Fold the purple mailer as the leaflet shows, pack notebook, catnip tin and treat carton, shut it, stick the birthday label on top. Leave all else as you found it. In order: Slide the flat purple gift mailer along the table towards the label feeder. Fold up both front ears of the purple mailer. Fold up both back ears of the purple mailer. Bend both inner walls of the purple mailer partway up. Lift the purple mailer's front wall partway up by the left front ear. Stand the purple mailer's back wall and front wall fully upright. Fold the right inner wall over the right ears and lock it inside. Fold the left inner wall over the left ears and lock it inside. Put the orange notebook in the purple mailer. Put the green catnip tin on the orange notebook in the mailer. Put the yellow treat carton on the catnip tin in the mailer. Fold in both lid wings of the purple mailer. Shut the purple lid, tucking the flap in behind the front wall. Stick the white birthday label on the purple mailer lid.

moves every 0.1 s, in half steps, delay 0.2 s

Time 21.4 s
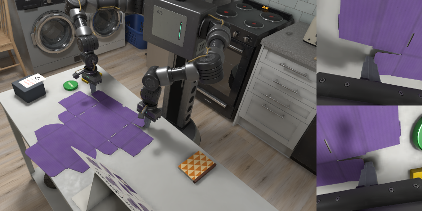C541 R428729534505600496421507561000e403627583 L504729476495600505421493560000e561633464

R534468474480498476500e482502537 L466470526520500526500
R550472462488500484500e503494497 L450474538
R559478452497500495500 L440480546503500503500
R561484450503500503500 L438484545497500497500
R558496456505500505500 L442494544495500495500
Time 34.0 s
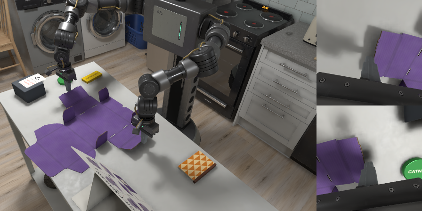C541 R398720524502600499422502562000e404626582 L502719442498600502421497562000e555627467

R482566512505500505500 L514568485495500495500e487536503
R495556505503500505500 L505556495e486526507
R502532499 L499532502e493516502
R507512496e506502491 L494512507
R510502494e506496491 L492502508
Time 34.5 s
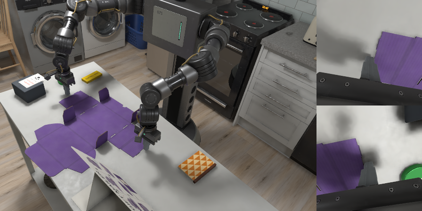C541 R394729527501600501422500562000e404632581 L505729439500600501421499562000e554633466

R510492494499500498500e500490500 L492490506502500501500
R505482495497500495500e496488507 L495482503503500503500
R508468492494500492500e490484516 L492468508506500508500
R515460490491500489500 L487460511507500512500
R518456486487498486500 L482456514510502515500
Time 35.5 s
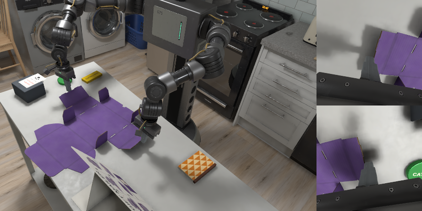C541 R399719524510599490422514561000e400627588 L501719443487599508422485561000e561627465

R545452463478498496500 L453450537498502522500
R553456458478498498500 L447456544498502524500
R564462449479498501500 L439464550496502522500
R566474449484498500500 L437474549495502517500
R542488466490500499500 L456486534
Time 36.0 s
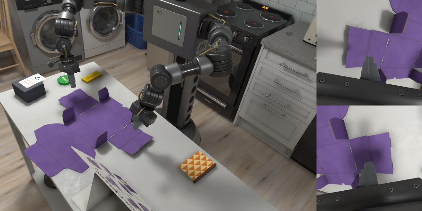C541 R409707515516595473423529557000e397624594 L490707451469595509427471562000e569624463

R508498494 L490498508499500502500
R466508526508502502500 L532508475501498490500
R439516550520502503500e498488508 L563516451503498480500
R429526557526502503500e502488499 L574526441502498476500
R432530554526502503500e508492488 L569530444502498476500
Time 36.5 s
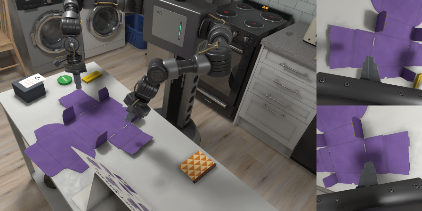C541 R415705510515593467423532555000e398624593 L484705456465593507429468563000e567624463

R439516550525502507500 L561514452499498475500
R447492542521500508500 L550492460498498477500
R468484527513500506500 L531486477
L515492492
L502498499499500498500
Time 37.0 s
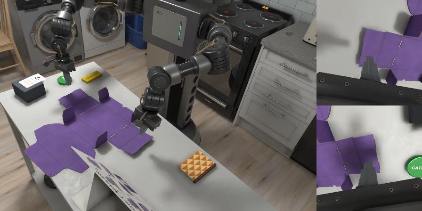C541 R398709523511599487422516561000e399620591 L500708443485599508423483562000e564622464

L500500500
hold
L499500502
R499502504501500502500 L502502499499500498500
R481520516511500511500 L519522484493500488500
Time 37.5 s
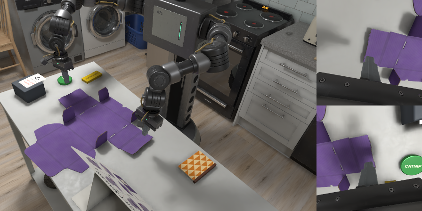C541 R397708525510599490422514561000e400619590 L502708442488599507422486561000e564621465

R466546526520500518500 L530546473486500475500
R472578519520500518500 L522578479487500478500
R490596508513500512500 L506594493492500485500
R500568500 L500570500
R502526501
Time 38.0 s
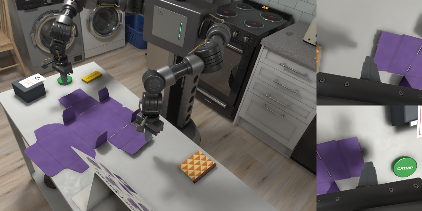C541 R392716528500600500422500562000e403623584 L506716438499600500421500562000e557625466

hold
hold
hold
R503518495497500497500 L495520503501500502500
R506534491495500495500 L492534506503500505500
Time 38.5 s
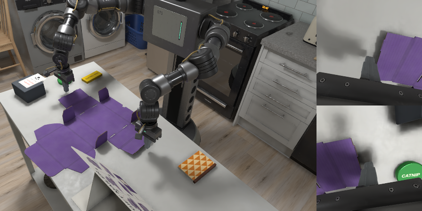C541 R393725529497600502422497562000e404629582 L506725438502600498421503562000e554630467

R508536494 L494536509
R508524492 L492524506501500502500
R510512492 L492514508
R510502492 L490502508
R508492494499500498500 L490492508501500502500
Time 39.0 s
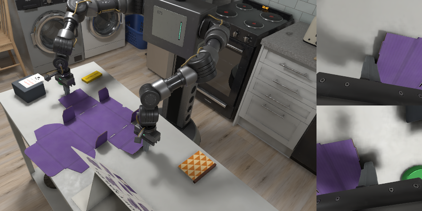C541 R394731527500600501421500562000e404633581 L505730439500600500421500562000e554635467

R505482497497500497500 L495480505503500503500
R505468495493500494500 L495468505506500508500
R510462494492500490500 L494462509508500510500
R513458491489500487500 L489458509509500513500
R516456488487500488500 L484454512510500517500
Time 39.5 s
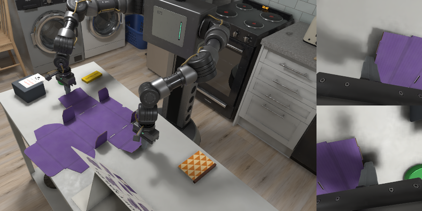C541 R396729526501600499422502562000e403631582 L503729441498600501421498562000e554633466

R519452484485500488500 L479452515509500519500
R526452482482500489500 L476452518507500519500e538474492
R531450477482500491500 L471452523503502519500
R534452474481500493500 L467452528501502519500
R542454466480498497500 L458454534499502520500
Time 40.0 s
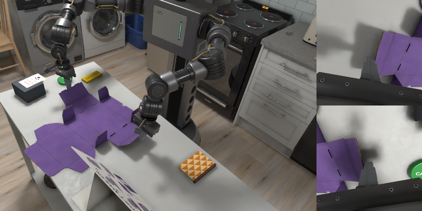C541 R400717522513598486423518561000e399627590 L498717444483598510423481561000e563628464

R553458458478498498500e497484512 L447456542498502522500
R563466451480498499500e503490497 L437466549497502520500
R566474449482498499500 L434474551495502517500
R542488466 L456488534
R508500492498500501500 L489500509499500502500
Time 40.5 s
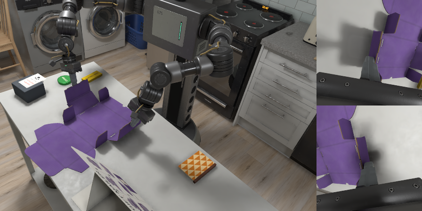C541 R410706514516594471423530556000e397623594 L488706452467594509428469562000e568624463

R469510523510502503500 L532510475503498490500
R439520548520502503500 L563520451503498480500
R427530557526502503500 L574530441502496476500
R429532555526502503500 L568532446501498473500
R437514549523502506500 L561514450499498475500
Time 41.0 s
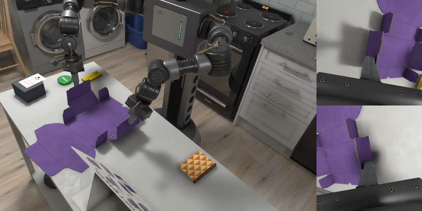C541 R411705513514595471422529556000e398623593 L487705453468595508428471563000e567624463

R447492544521502508500 L553492458498498479500
R469486529513500506500 L533484476497500487500
L515492492
R499500502502500501500
hold
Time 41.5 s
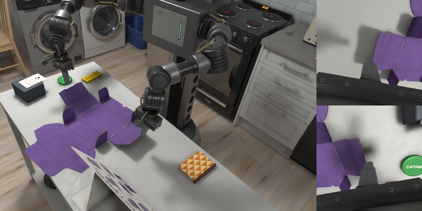C541 R397708524510599488422515561000e399620591 L501708442486599507423484561000e564621465

hold
hold
R528480481498500508540 L497494503501484498540
R559466460498502516540 L494488507501468496540
R582468441497500518540e536470452 L494484507501462496540
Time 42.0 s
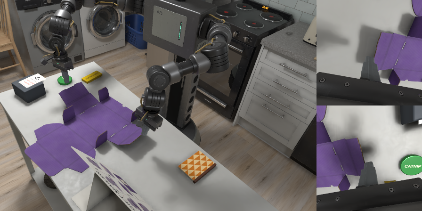C541 R397708525510599490422514561000e399620591 L502708442487599507423485562000e564621465

R590484437496500514540e546478436 L496486507501460496540
R593492434497500512540e552490431 L493488511501460496540
R591496433497502512540e560498425 L489490518501462496540
R591496433497502512534e568498423 L491492525501462496540e495488503
R590502435497502512500e574500425 L492494531501462496540e495480505
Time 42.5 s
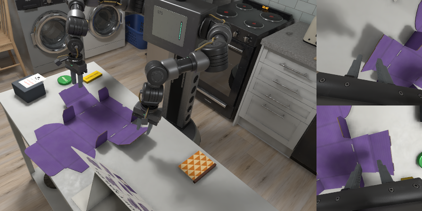C541 R416702511497599487421506562046e409615578 L500704444488599504407488534043e563621465

R583526440497500510500 L492496537501462496538e493486504
R573554445 L490500539501462496500e491496504
R557580449499500502500 L487500540503460497500e488490505
R545592456 L487500540503460497500e486488507
R530592473 L489498541501462496500
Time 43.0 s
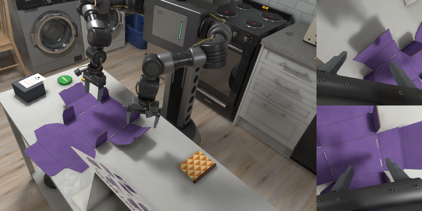C541 R438707495488598485422500562080e427618559 L498703452491600501400491501110e561618466

R514584487 L491500541501462496500e486492507
R503558497 L489498541501462496500e481486509
R500534500 L489500541501462496500e479490509
R499518502 L489500541501462496500e479494509
R500514500 L491500541503460497500e476488512
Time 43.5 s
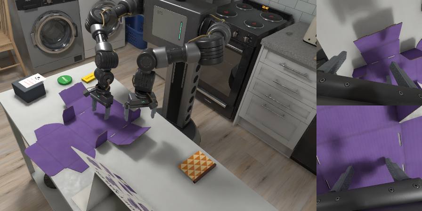C541 R445728488488598486422500562080e436634551 L495703462494600500406494466110e557615468

R500510500 L490498539503460497500e476488512
L490500539501462496500
L487508542501462496500
L486518544503464497500e469498514
L486534544503472497500e467504514
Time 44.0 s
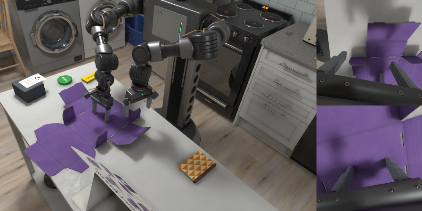C541 R445730488488598485422500562080e436636551 L492703473498600499423497436110e551613470

L485548539501484498500
L487558534500494500500
L488558528
L493538517
hold
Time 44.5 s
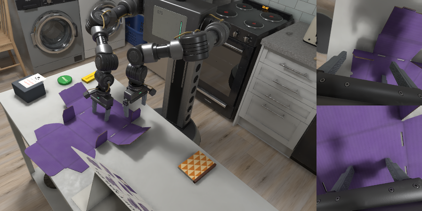C541 R445730488488598485422500562080e436636551 L489712483500600499438499422110e544618473

hold
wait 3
L499502498
L497502495
hold
hold
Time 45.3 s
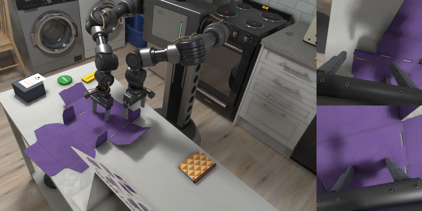C541 R445730488488598485422500562080e436636551 L488717485499600499438499422110e542621473

hold
R500512500 L496502491
R500516500 L495504482
R500520500 L489504478
R500522500 L485502479
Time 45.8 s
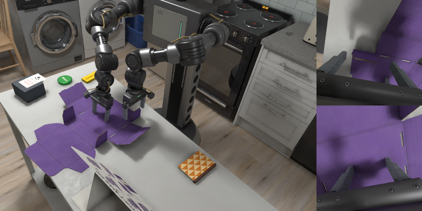C541 R445730488488598485422500562080e436636551 L488717484499600499438499422110e542621473

L480492476
L477480471
L469472461498498501500
L463474453495498505500
L457482445490500508500
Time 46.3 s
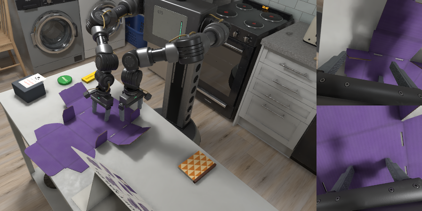C541 R445730488488598485422500563080e436636551 L484714479500600500438500422110e540621474

L452492439485500510500
L451502437482500514500e485496510
L452510439482500514500
L457520445484500514500
L463528453484500512500
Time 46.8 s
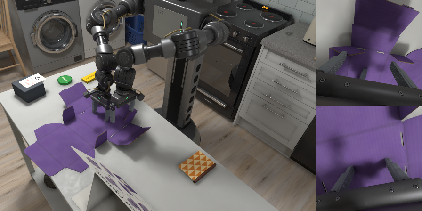C541 R445730488487598484422500563080e436636551 L474708467494600492438490422110e535618478

L476526467
L487524480492500506500
L494518490
L501512498
L512502516501500498500
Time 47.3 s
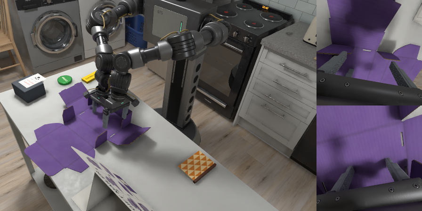C541 R445730488488598485422500563080e436636551 L467711459488598485440480423108e532620479

L528490535505500495500
L539486548510500492500
L537488545511500491500
L508478510
L473470470500500500500
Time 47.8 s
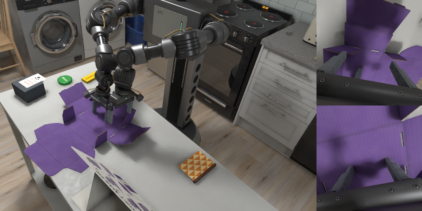C541 R445730488488598485422500563080e436636551 L474708466492599489439486422110e536617477

L441478434489500511500
L427496416478500519500
L426518414474500520500e466526518
L434536422477500517500
L454560446487500511500
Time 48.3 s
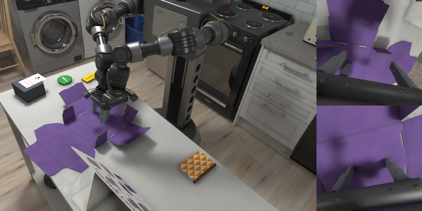C541 R445730488488598485422500563080e436636551 L465703457487598484440479423110e532617480

L473580468
L490582485
L495568495
L499540498
L498518499
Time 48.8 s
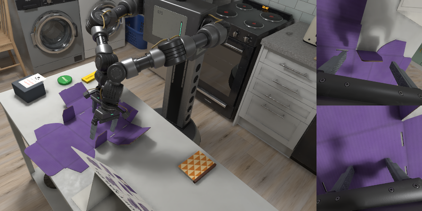C541 R445730488488598485422500563080e436636551 L456719445479594474442466426110e524630484

hold
hold
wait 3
L499506496
hold
hold
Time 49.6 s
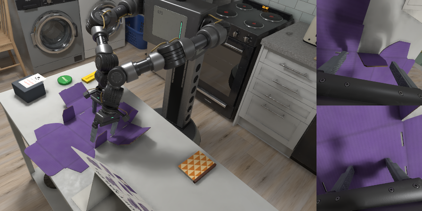C541 R445730488488598485422500563080e436636551 L455722446479594473442466426110e524634484

hold
L505500505
L508500515
L512504516501502498500
L512508516
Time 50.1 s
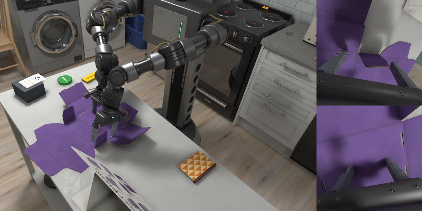C541 R445730488488598485422500563080e436636551 L456722446479594473442466426110e525634483

L514494518507500496500
L518480524513500491500
L522476527518500486500
L522482527519500484500
L520486526521500483500
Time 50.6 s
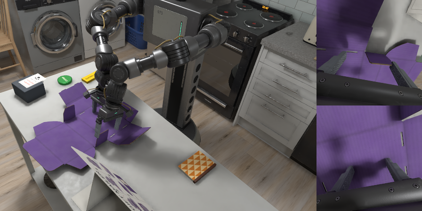C541 R445730488488598485422500563080e436636551 L459719450481595476441469425110e528630481

L521488529522500481500
L529488537527500478500
L537488545532502475500e472488526
L539494548531500477500
L539502548527500478500
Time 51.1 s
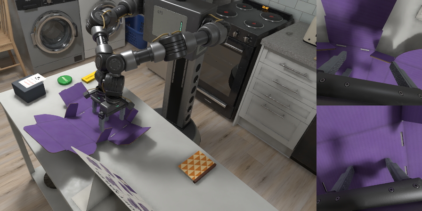C541 R445730488488598485422500562080e436636551 L465712457493599491438489422110e524625484

L536508543527500476500
L533512538529500477500
L526518534526500480500
L525524530521500485500
L520526520e499510498
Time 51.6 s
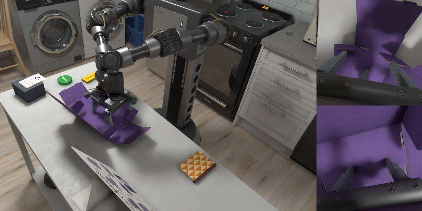C541 R445730488488598485422500562080e436636551 L473708467510599511438515423110e519624490

L513526512502500499500e522498479
L507526504495500505500e539490465
L502526501491500510500e546496459
L501520498494500507500e527500476
L499516498
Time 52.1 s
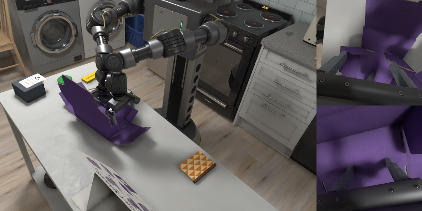C541 R445730489487598484422500562080e436636551 L477711472512598514439519423108e522623487

hold
hold
L484518481499500502460
L472520465495500505460
L467526462489500509460
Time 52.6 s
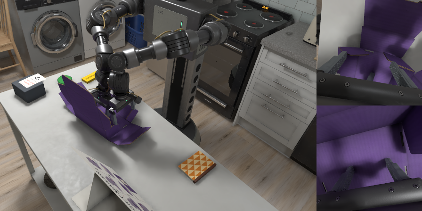C541 R445730488488598484422500562080e436636551 L477711472508599510438513422109e527622483

L473534468489502509460
L484534481492502508460
L492530492497502505472
L495524497
hold
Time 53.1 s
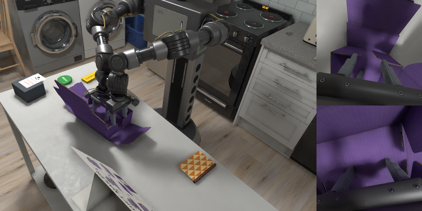C541 R445730488487598484422500562080e436636551 L472713465500600499438499422052e527622483

hold
hold
R501488502502500499460 L497520497507500496492
R503456505502500499460 L499522498510500492500
R499426504500500500460 L499518498508500494500
R498418508501500498460 L500518500
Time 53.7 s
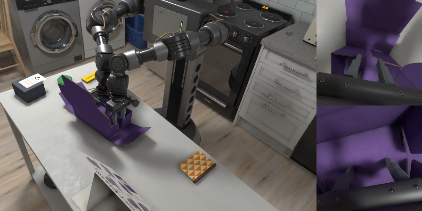C541 R445730489488598485422500562075e436635551 L472714465500600500438500422036e527623482

R480422521499500496460
R457434536498500493468
R434446553494500490500 L498518499502500499500
R423454562495498486500 L498518499
R415468568498498485500e412472594
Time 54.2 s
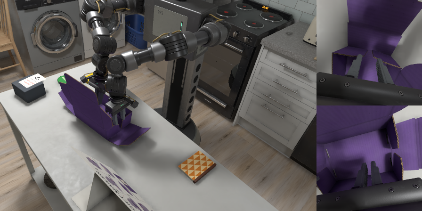C541 R443712493489598484422501562010e427622558 L472714465503600503438504422036e525624484

R411478567500498485500
R409492567504498486500
R406502566508498486500
R403510567510500484500
R406516564510500486500
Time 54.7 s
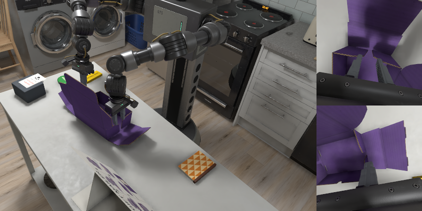C541 R421702511502598481422513561000e406616581 L472714465503600503438504422036e524624484

R420534551509498490500
R434554536510498494500
R454570518508500500500
R472576505507500506500
R488552499
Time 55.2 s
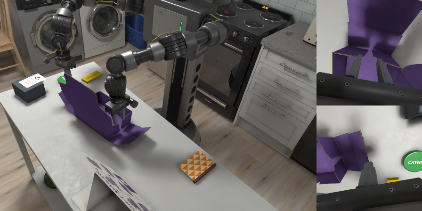C541 R399708526512599489423516561000e399621592 L472714465503600503438504422036e525624484

R495522497
hold
hold
hold
hold
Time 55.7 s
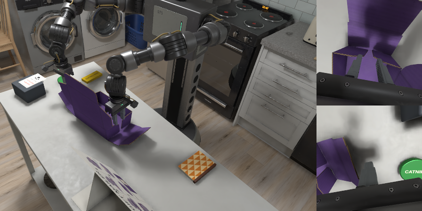C541 R395718528510599492422513562000e399627589 L472714465503600503438505422036e524624484

R499502496
R498504493
hold
R499504496
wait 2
R511516482
R520526470498500501500
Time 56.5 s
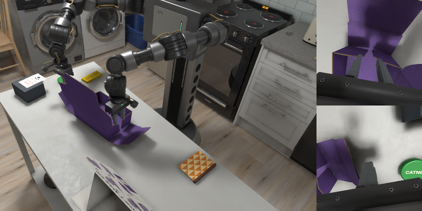C541 R395718527510599492422513562000e399627589 L472714465503600503438505422036e524624484

R525504468494500500500
R523472475488500497500
R525452476485500494500
R530452473483498493500e489474526
R539452463479498492500
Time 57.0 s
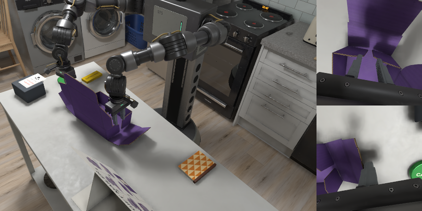C541 R400718522510599488422516561000e400627588 L472714465503600504438505422036e524624484

R551458456475498493500
R558464445474498497500
R564468439476498504500
R563476434484500514500
R557484441494502523500
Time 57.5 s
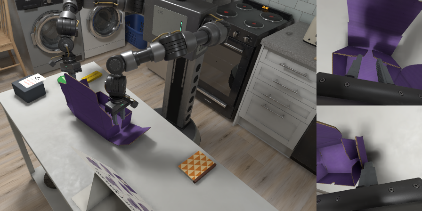C541 R411706513515594469423530555000e397624593 L472714465503600503438505422036e524624484

R535494462499504518500
hold
R497504497
hold
hold
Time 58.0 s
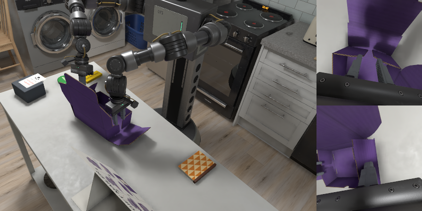C541 R423702502502593462420524554000e403621584 L472714465503600504438505422036e524624484

hold
R500504492498500501540 L499524498494502507483
R499506489495500503540 L497528495487502511500
R497510489495500505540 L497528497487500511500
R494512492495500505540 L498526499492500508500
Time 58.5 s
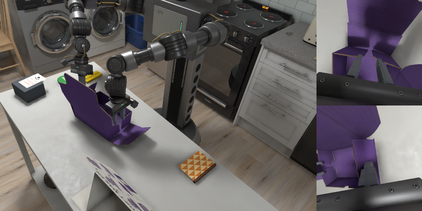C541 R423702502502592461420525554000e403621584 L472714465502600501438502422035e526624483

R488514497497500503540 L498518499
R489516495497500503529
R503522480495500505500
R520528466492500506500
R524532463495500505500e519516470
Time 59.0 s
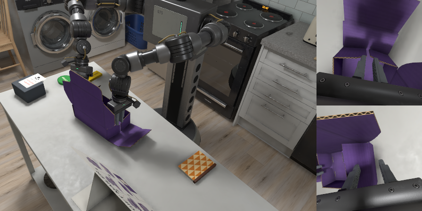C541 R421703501499591458419524553047e402623585 L471716464496600494438492422018e530624480

R519530468
R511526476499500502500
R506528487501502502500
R502532492505504505500
R500534494506504508500
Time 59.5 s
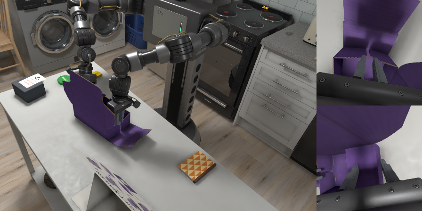C541 R426710494496589454418523552055e406627579 L471716464496600494438492422018e530624480

R497536495508504510500
R494540498509506511500
R496542501511508513500
R496540501512508516500
R498534501512508516500
